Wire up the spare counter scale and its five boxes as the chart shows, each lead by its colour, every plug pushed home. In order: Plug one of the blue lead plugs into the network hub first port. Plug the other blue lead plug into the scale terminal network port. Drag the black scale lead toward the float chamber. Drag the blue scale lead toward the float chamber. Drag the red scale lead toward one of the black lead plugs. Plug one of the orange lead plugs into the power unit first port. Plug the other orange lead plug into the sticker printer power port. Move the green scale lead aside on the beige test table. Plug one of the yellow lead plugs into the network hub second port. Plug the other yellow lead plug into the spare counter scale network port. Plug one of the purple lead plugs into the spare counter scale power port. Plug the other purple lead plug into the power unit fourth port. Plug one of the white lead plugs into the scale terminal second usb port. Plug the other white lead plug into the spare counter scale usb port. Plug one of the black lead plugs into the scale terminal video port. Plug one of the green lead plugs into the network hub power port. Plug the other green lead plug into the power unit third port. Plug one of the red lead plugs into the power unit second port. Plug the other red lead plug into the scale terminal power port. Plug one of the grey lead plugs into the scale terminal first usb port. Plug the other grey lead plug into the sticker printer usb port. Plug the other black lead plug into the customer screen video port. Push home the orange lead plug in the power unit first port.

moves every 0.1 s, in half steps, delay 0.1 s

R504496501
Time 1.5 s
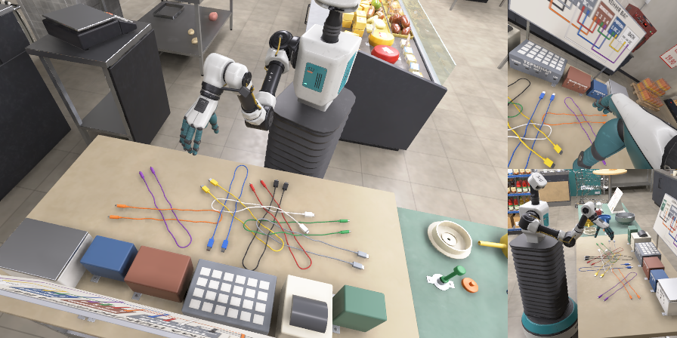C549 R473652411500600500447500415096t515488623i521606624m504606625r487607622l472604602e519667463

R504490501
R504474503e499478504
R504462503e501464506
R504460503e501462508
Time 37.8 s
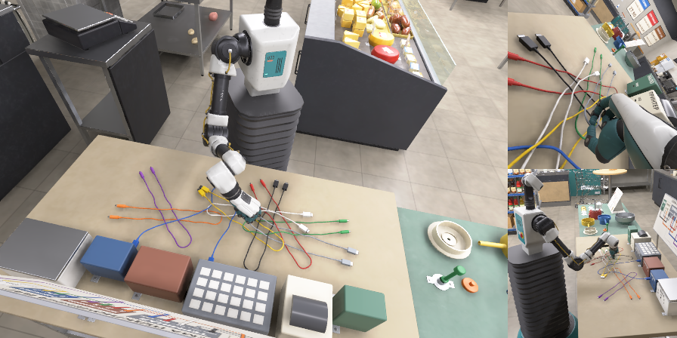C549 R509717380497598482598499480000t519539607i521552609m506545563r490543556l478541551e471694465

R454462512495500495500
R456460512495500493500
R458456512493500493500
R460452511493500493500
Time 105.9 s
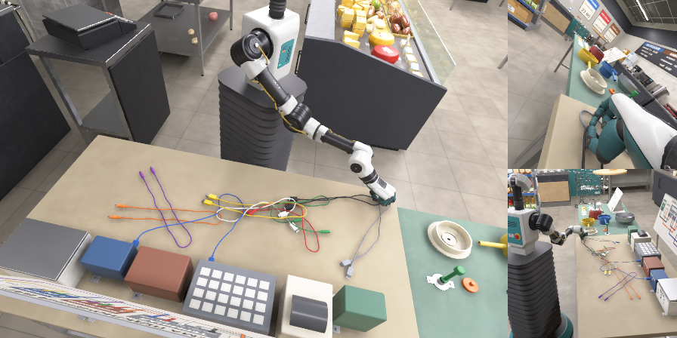C549 R649728409521596482582473450000t517538607i519552609m506545563r490543556l478541551e559680481

hold
hold
Rt501504497i501496496m500500502r500499502l500499501
Rt500499499i500504498m500499504r500499503l501499503
Rt500495500i499509499m500497508r500498508l501498507
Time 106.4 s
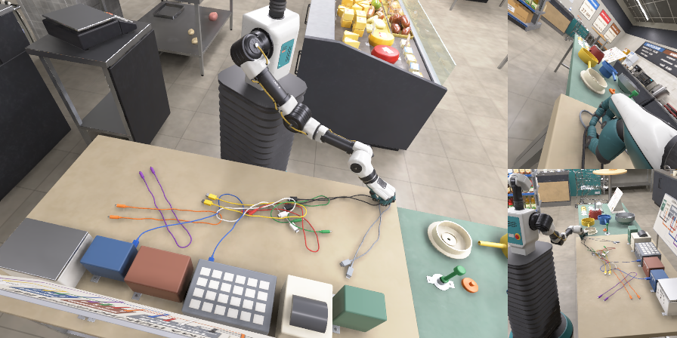C549 R649728409521596483582473450000t517538607i519552609m506545564r490542557l478541551e559680481

Rt500494500i499509499m500499508r500499505l500499505
Ri499506500m500500506
Rt500498500m500501503r500500502l500500502
Rm500500502l501499502
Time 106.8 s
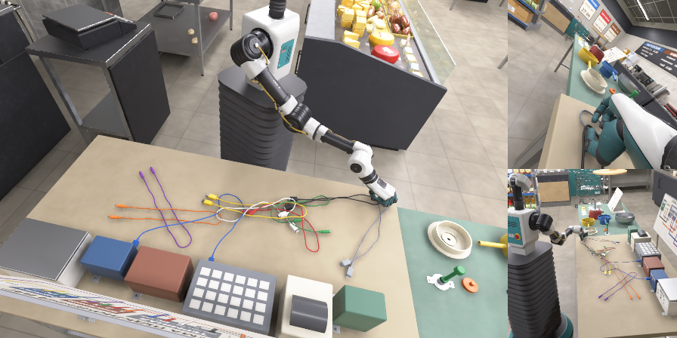C549 R649728409521596483582473450004t517533606i518561607m506543572r490541563l478539557e559680481

R500494502l501500502
R500486502r500500502
R498476502l500500501
R496462501
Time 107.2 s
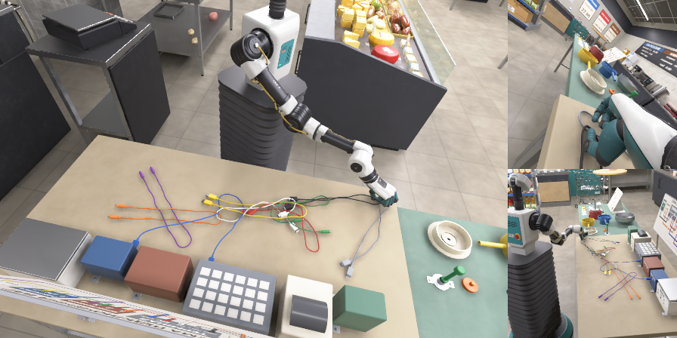C549 R649726409521596483582473450005t517533606i518562607m507543574r490541566l479539559e559680482

R492448501498500500500
R486436498494504499500
R480432495490506499500
R482440496488508496500
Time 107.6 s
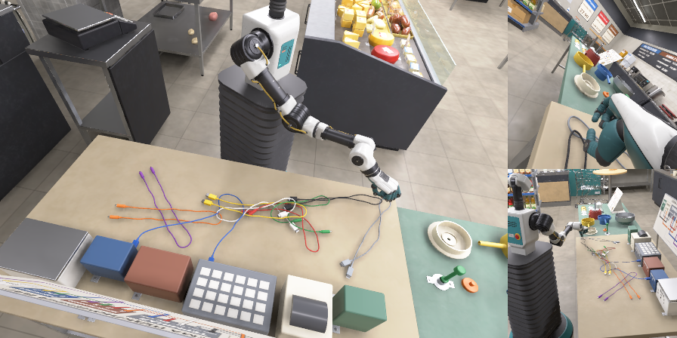C549 R647716408522595480581471449005t517533606i518562607m507543574r490541566l479539560e559681483

R486454498488506496500
R492474501492504499500
hold
R500498502
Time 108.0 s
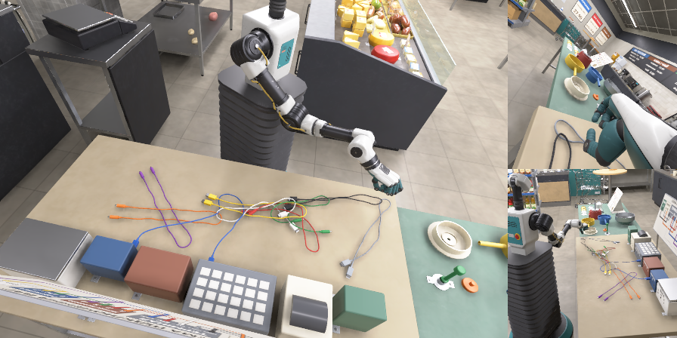C549 R644708407522594473579466448005t517533606i518562607m507543574r490541566l479539560e558683486

hold
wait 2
R492496497497502506500
R483498490496506514500
R465502473495508522500
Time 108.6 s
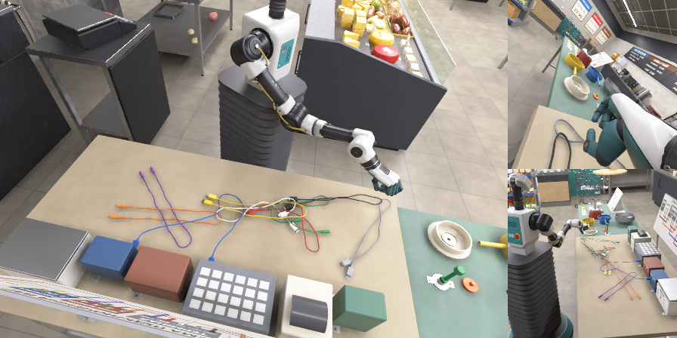C549 R643708406519594471579468448005t517533606i518562607m507543574r490541566l479539560e558683486

R446506456494508525500
R431506444495508523500
R424506439495506523500
R422508438497506522500
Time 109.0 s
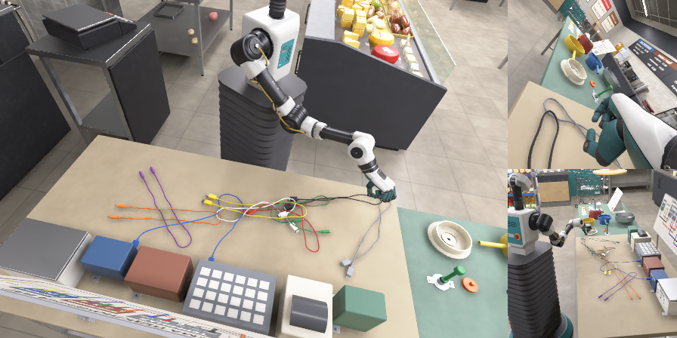C549 R631710396502595468580479444005t517533606i518562607m507543574r490541566l479539560e555683480

R422506438495506522500
R424506441495506523500
R429506444494504525500
R447504458494504525500
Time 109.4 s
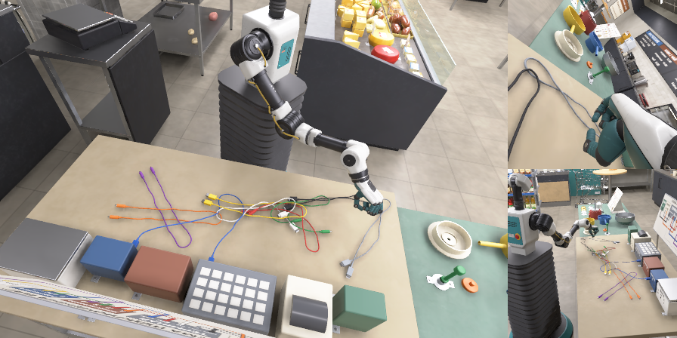C549 R616712385488593466580489442005t517533606i518562607m507543574r490541566l479539560e551683473

R469502475495504522500
R485496490498502516500
hold
R499496504
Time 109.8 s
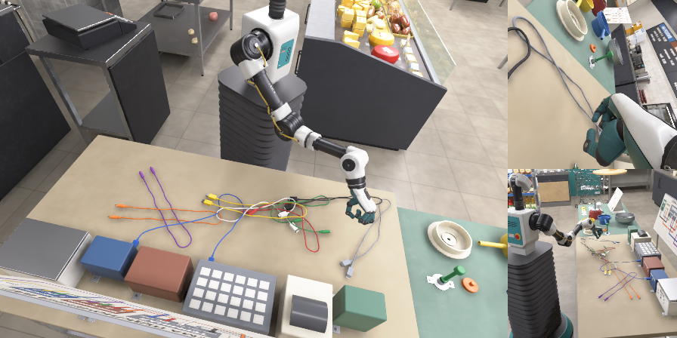C549 R608713378473589464580500440005t517533606i518562607m507543574r490541566l479539560e550681469

hold
hold
hold
B502502497
B507507487
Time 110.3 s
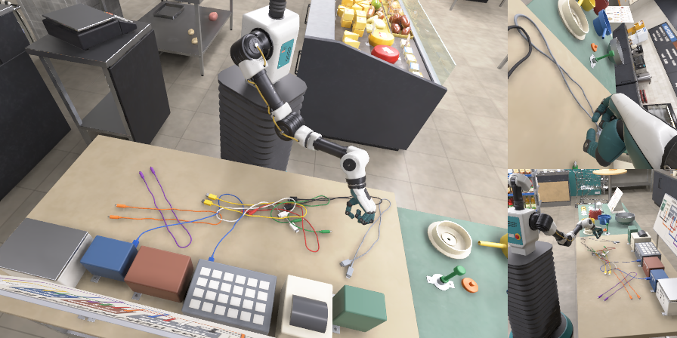C549 R608713378472589464580500440005t517533606i518562607m507543574r490541566l479539560e551681469

B514513472
B521520457
B527526444
R504498501 B532530435
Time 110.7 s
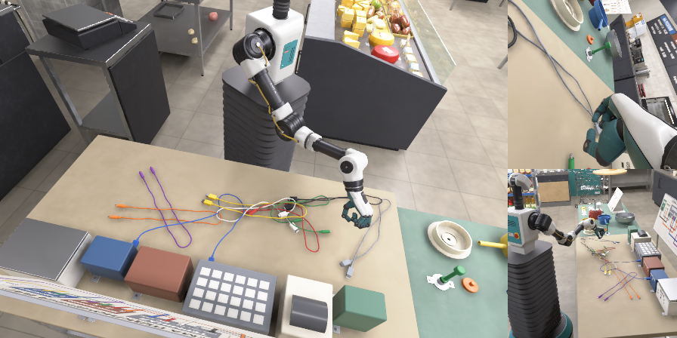C549 R602713373470589466575500434005t517533606i518562607m507543574r490541566l479539560e553681468

B536532429
B538534426
B538534426
B536532429
